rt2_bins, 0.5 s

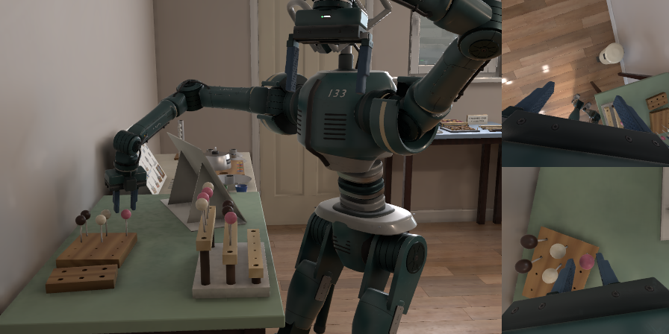R 451 -479 117, -3 -27 -96, -100 10 0, 40. L 451 352 508, 20 8 -98, 42 -91 1, 110. Base. Camera 1102 1010 567, -59 -78 -21, -80 60 -2

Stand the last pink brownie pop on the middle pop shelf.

0 128 129 114 127 127 128 163 128 128 128 128 128 128 0 128 128 128
